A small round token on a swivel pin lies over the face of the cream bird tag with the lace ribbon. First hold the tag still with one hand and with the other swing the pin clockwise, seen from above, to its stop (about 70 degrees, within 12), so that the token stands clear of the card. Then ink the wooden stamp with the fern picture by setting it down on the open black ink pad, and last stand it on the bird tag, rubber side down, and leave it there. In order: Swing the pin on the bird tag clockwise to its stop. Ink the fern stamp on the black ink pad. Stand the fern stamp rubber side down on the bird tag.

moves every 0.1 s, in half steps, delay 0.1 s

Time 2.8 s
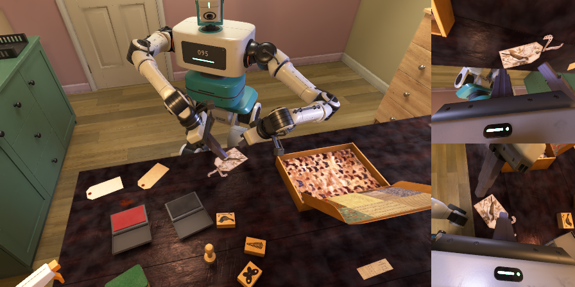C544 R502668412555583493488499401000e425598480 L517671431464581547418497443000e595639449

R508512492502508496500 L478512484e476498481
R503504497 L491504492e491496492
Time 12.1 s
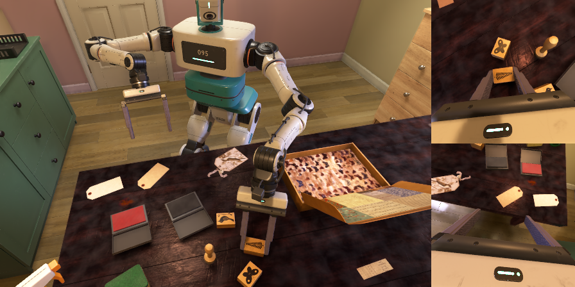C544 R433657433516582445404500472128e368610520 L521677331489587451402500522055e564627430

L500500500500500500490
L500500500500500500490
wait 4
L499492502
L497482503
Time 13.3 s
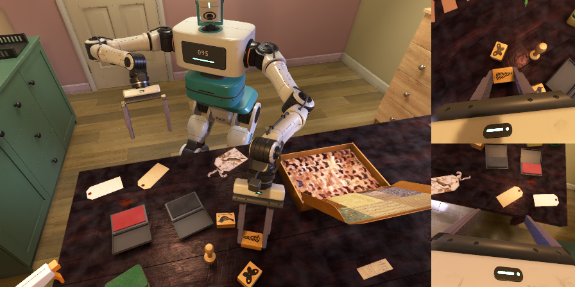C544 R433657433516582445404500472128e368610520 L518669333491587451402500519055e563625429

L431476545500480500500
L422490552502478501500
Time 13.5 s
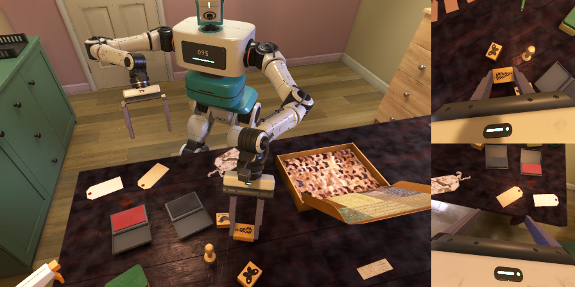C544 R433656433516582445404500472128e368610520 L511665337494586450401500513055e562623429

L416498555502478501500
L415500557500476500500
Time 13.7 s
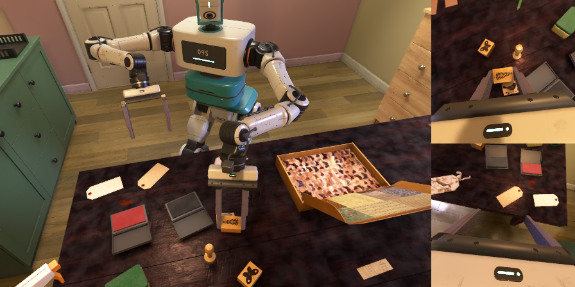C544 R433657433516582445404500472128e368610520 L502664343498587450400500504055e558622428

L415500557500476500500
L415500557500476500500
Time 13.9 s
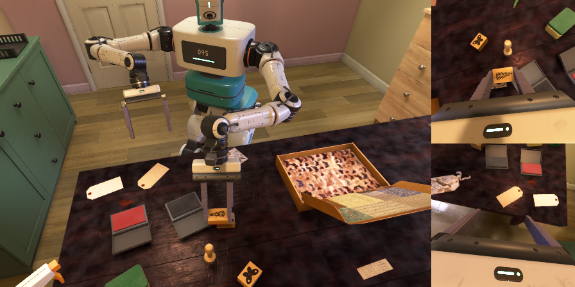C544 R434657433516582445404500472128e368610520 L493665350502586450400500495055e552623428

L417502556502476501500e419490501
L420506555502476501500
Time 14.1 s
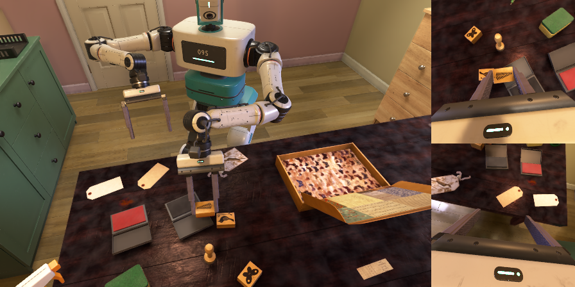C544 R434657433516582445404500472128e368610520 L484664356507587450401500486055e544623427

L430512548500480500500
L442518539500484500500
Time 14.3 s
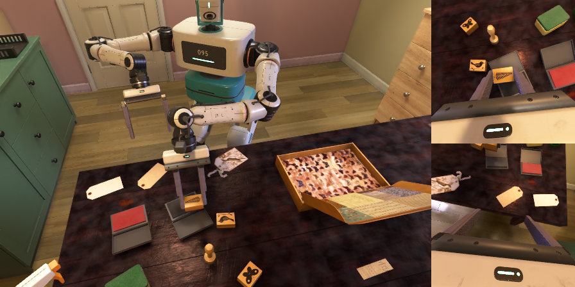C544 R434657433516582445404500472128e368610520 L475665362511587452403500477055e535622428

L463518526500490500500
L479516515500496500500
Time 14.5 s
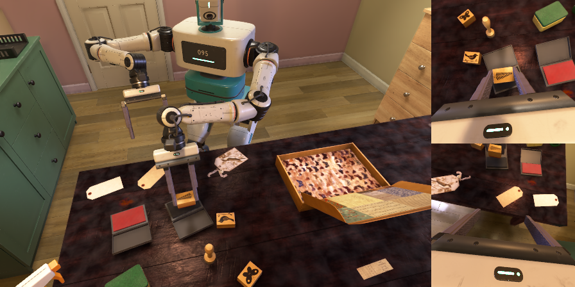C544 R433657433516582445404500472128e368610520 L470667365514587452404500472055e528623430

L491510507
hold
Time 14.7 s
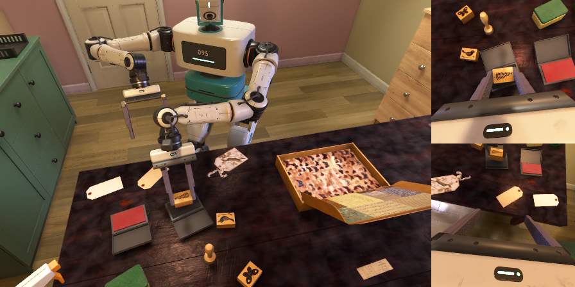C544 R434656433516582445404500472128e368610520 L468669367515587452404500471055e525623430

hold
hold
L500504500500498500500
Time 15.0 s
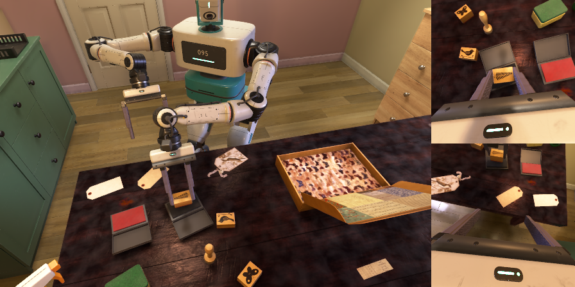C544 R433657433516582445404500472128e368610520 L468669367514587452404500471055e525624430

L500508500
L500514500
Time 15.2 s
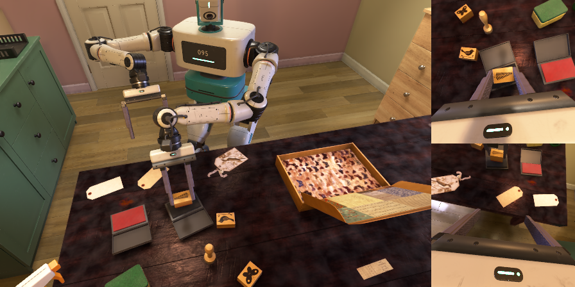C544 R433657433516582445404500472128e368610520 L468669367515587452404500471055e525624430

L500518500
L500520500
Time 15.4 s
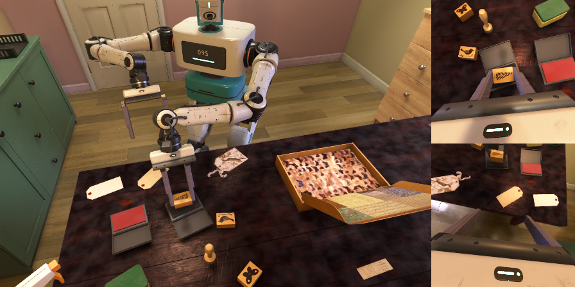C544 R433657433516582445404500472128e368610520 L468671367515587452404500470055e525624431

L501516498
L501510498
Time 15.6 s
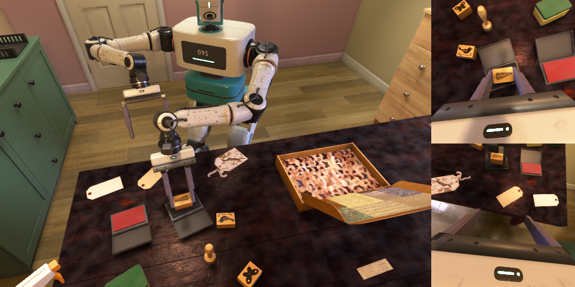C544 R433657433516582445404500472128e368610520 L468673367515587452404500470055e525626431

L501508498
hold
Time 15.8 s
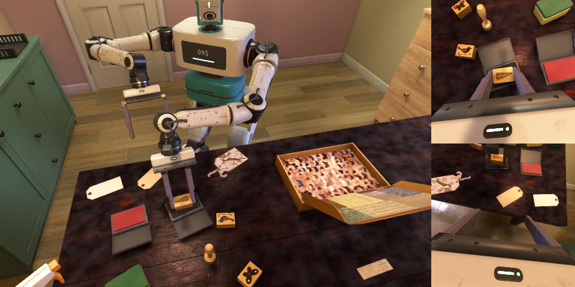C544 R434656433516582445404500472128e368610520 L468673367515587452404500471055e525626431

hold
L501504498500500500513
L501502498
L501500498
hold
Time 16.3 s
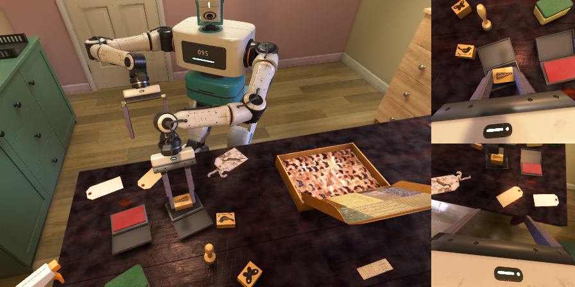C544 R434657433516582445404500472128e368610520 L468673367515587452404500471055e525626431

hold
hold
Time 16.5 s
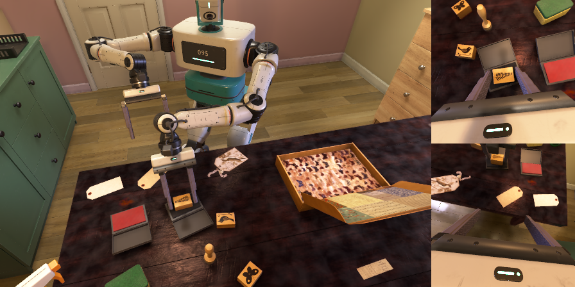C544 R434657433516582445404500472128e368610520 L468673367515587452404500470068e525626431

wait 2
L500500500500500500460
L500500500500500500460
L500500500500500500460
hold
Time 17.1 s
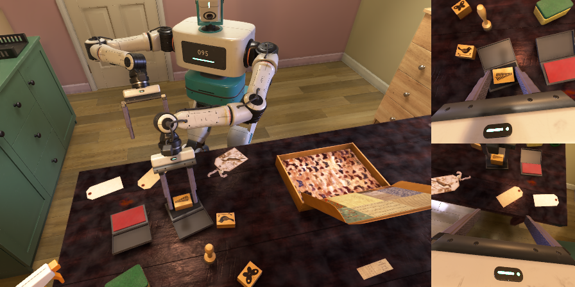C544 R434657433516582445404500472128e368610520 L468673367515587452404500470068e525626431

L499500502500500500460
L500500500500500500490
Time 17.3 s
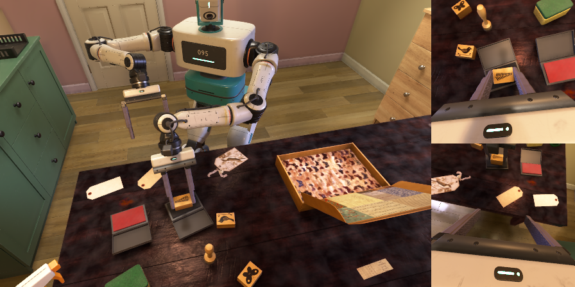C544 R434657433516582445404500472128e368610520 L468673367515587452404500470055e525626431

L500500500500500500490
L500500500500500500490
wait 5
L502492501
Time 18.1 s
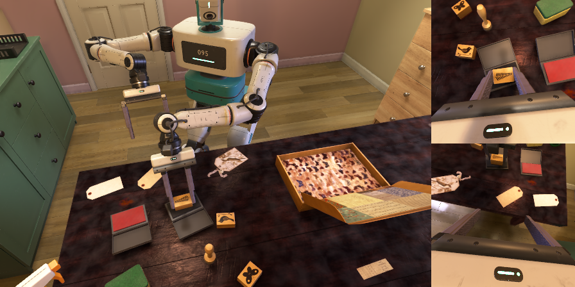C544 R434657433516582445404500472128e368610520 L468673367515587452404500471055e525626431

L505484504
L512470514500496500500
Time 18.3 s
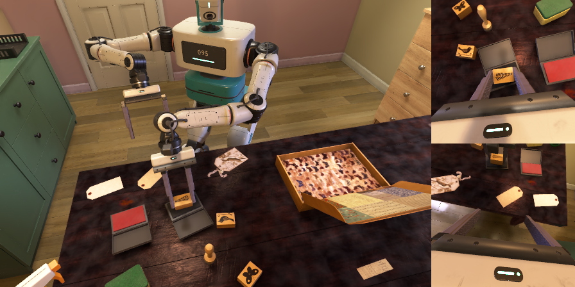C544 R433657433516582445404500472128e368610520 L468672367515587452404500471055e525626431

L520462526500492500500e520486493
L533462545500488500500e533486490
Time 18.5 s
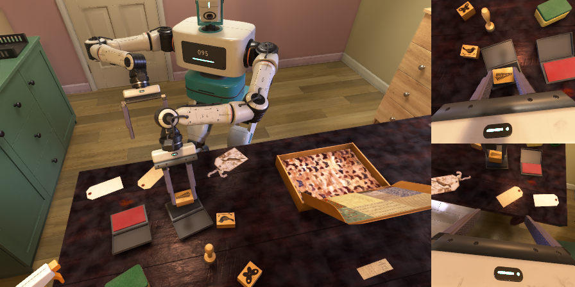C544 R434657433516582445404500472128e368610520 L470669369516587452405500469055e526625430

L549470560500482500500e543496490
L560484573500478500500e552492490
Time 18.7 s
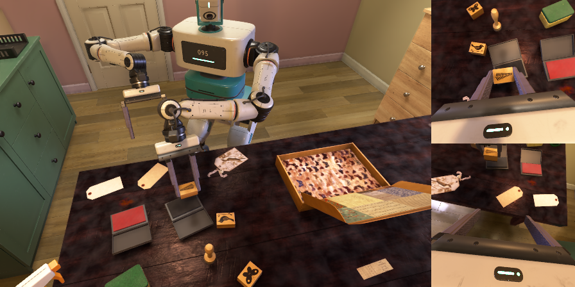C544 R433656433516582445404500472128e368610520 L474665374518586453407499464055e530623429

L566498585503476499500e559480490
L569502588503474499500e560474493
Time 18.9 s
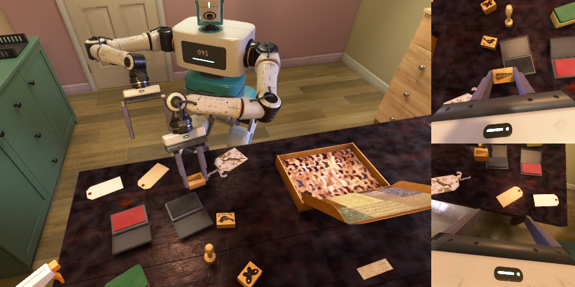C544 R433657433516582445404500472128e368610520 L480664382521586454410499457055e536623428

L569502588503474499500e554462495
L569502588503474499500e549452497
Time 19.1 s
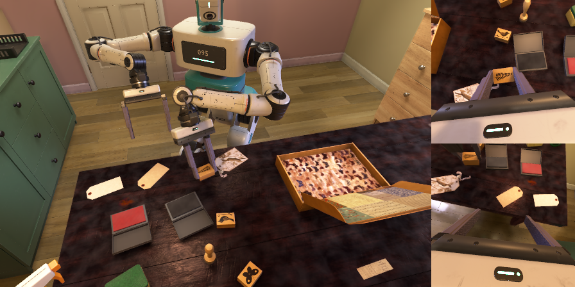C544 R434657433516582445404500472128e368610520 L488664392525586456414499449055e543620427

Re499498502 L569504588504474500500e548450501
L565510586504474500500e544456504
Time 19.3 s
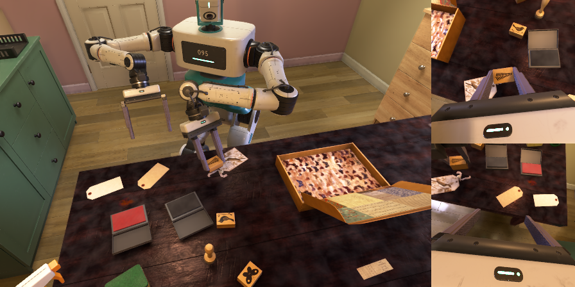C544 R433656433516582445404500472128e368610520 L495664401529586458419499441055e549615427

L561516580503476499500e537466505
L550524567503480499500e526474505
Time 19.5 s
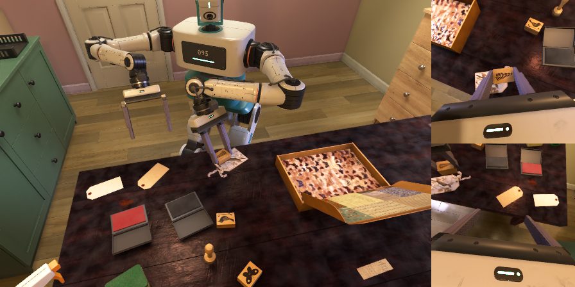C544 R434657433516582445404500472128e368610521 L502665410532586462425499434055e554611427

L539532551503484499500e516478504
L523532532503490499500e507482503
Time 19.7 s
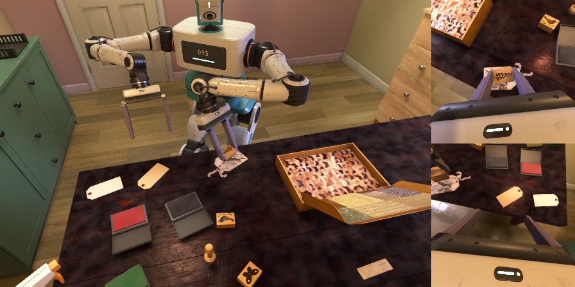C544 R433656433516582445404500472128e368610520 L507668417535586464429499429055e557608428

L513524516e504494502
L504514506502498501500e502498501
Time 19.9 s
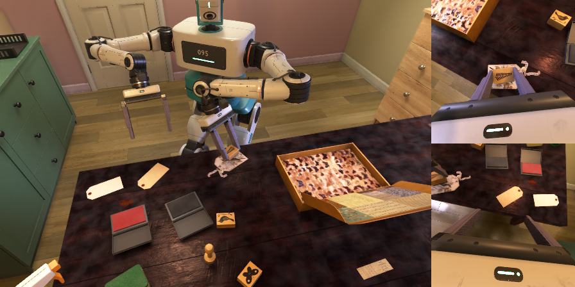C544 R433657433516582445404500472128e368610520 L509671420536586465431500427055e558606428

hold
L500500500
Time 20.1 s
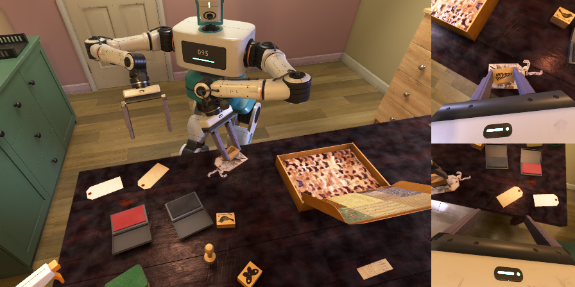C544 R434657433516582445404500472128e368610520 L510672420536587466432500427055e558605428

hold
L500500500
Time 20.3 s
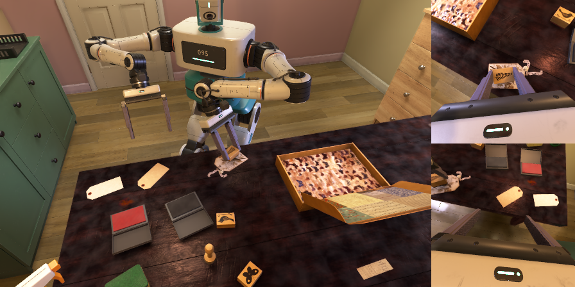C544 R434657433516582445404500472128e368610520 L510672420536587466432500427055e558605428

L498504499
L500508500e493492501
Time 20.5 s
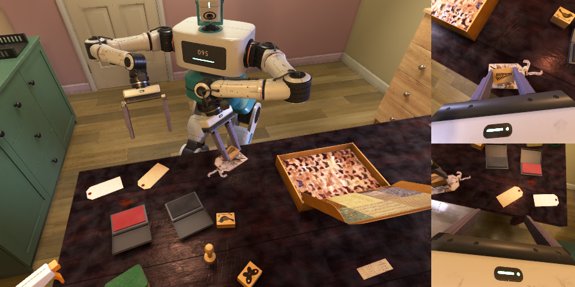C544 R434657433516582445404500472128e368610520 L510672420536587466432500427055e558605428

L500514500e493488501
L500518500e493490501
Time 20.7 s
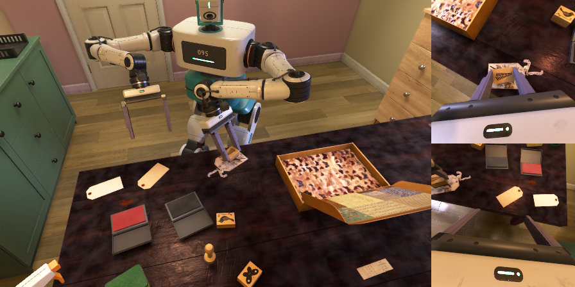C544 R434657433516582445404500472128e368610520 L510673420537587466432500427055e558605428

L500518500e496496500
L500514500e497490501
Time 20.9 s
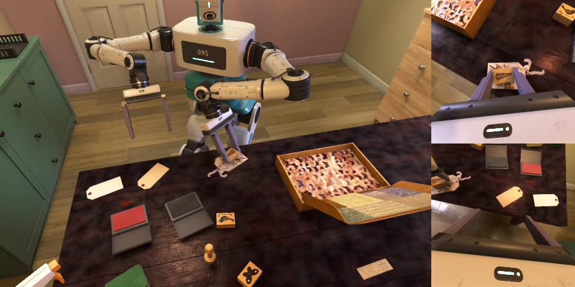C544 R433657433516582445404500472128e368610520 L510676420537587466432500427055e557604428

L499510502e497488501
L499506502e497492501
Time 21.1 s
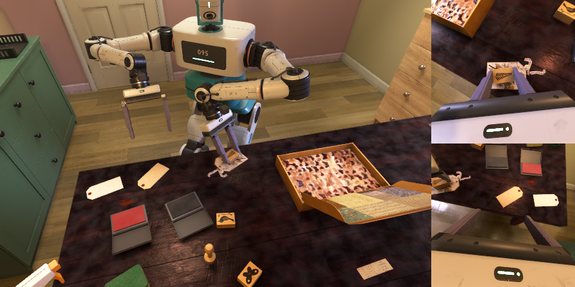C544 R434656433516582445404500472128e368610520 L510677420537587466432500427055e557603428

Le497494501
L500508500
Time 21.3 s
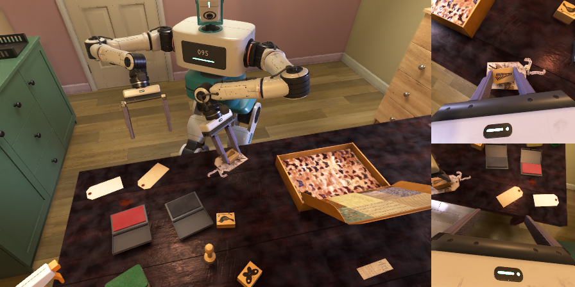C544 R434657433516582445404500472128e368610520 L510677420537587466432500427055e557602429

hold
hold
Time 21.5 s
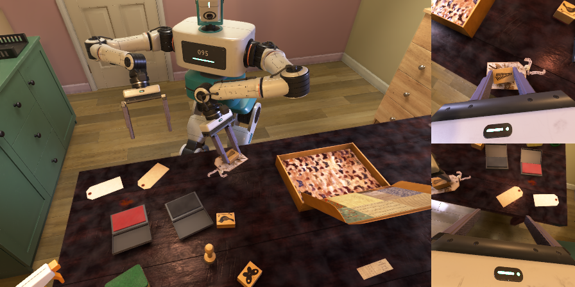C544 R434657433516582445404500472128e368610520 L510677420537587466432500427055e557601429

L500504500500500500520
L500500500
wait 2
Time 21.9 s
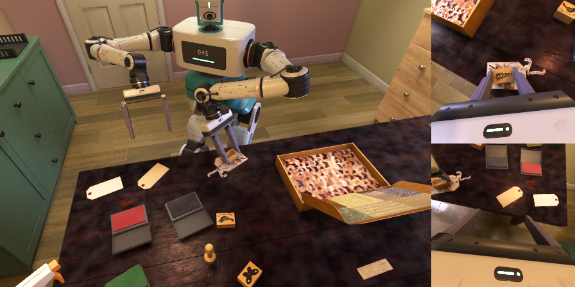C544 R433657433516582445404500472128e368610520 L510677420537587466432500427055e557601429

hold
hold
